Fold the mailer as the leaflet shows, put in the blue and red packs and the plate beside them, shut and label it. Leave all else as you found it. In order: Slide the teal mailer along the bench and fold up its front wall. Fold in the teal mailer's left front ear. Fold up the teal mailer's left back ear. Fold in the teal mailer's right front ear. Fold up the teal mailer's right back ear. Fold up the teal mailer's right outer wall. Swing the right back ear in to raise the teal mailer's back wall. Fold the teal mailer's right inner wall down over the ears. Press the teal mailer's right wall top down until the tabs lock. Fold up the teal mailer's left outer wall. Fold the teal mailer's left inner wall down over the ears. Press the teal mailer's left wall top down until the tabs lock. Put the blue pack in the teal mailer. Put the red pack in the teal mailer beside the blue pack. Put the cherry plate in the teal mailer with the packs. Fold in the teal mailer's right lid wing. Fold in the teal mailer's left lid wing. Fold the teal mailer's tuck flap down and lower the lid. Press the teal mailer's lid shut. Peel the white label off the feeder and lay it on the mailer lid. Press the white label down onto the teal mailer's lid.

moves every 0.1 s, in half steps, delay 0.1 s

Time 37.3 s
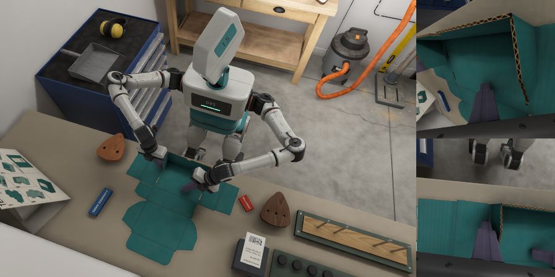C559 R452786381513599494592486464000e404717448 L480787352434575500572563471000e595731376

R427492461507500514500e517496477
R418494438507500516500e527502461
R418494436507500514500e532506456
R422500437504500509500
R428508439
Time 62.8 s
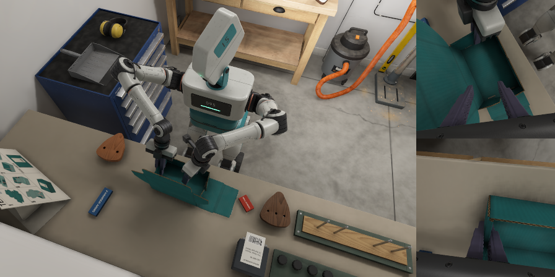C559 R451786371486593466593501463008e417699450 L488754354476597501562515577056e569701388

L411488523490554526500
L413494523488554528500e467524491
L415502524485552529500
L417508522483550531500
L424516520480548532500
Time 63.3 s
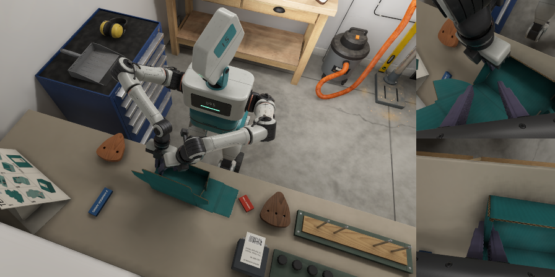C559 R451786371486593466593501463008e417699450 L462750361453588511586542530056e560709385

L432524518478546532500
L445532516476546532500
L456538513476544534500
L472544506479532528500
L489548504491516514500
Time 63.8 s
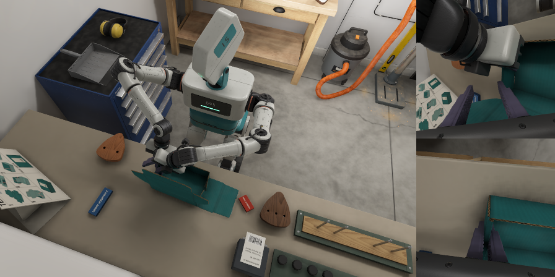C559 R451786371486593466593501463008e417699450 L445757366435574519571567481056e558722379

L497538503
hold
L502510498
hold
hold
R500500500500500500508 L500524498e500500500
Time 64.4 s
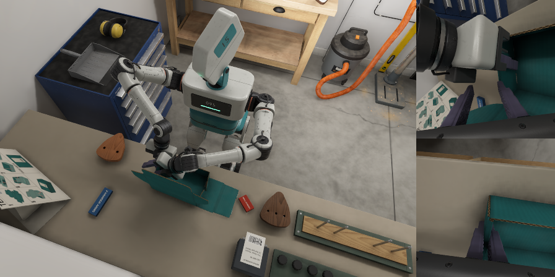C559 R451786371486593466593500463008e417699450 L443764366432570521565571473055e560727376

R500502500 L500536498
R500504500 L500546498
R500506500 L500556498
R500508500 L500568498
R500510500 L500576498
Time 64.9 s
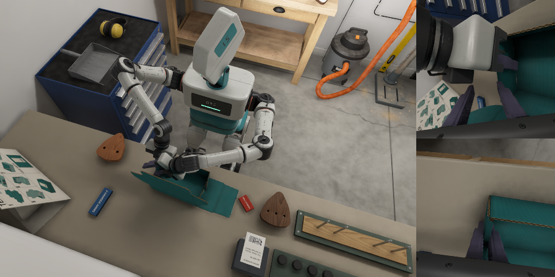C559 R451786371486593465593500463009e417699450 L443764366430569521564573474052e561728376

R500512500500500500500 L500576498
hold
R500512500502500500508
hold
hold
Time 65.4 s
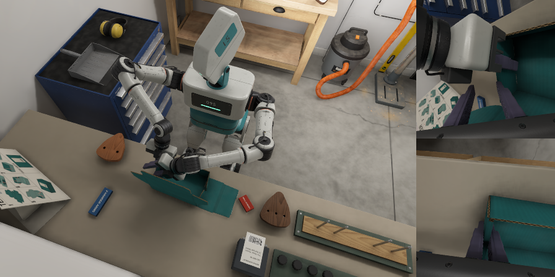C559 R451786371485592465593501463009e417699450 L444765366429567521562574474050e562729375

L498568500
L498534500
L500502498
R500510500 L502494498
L502494498
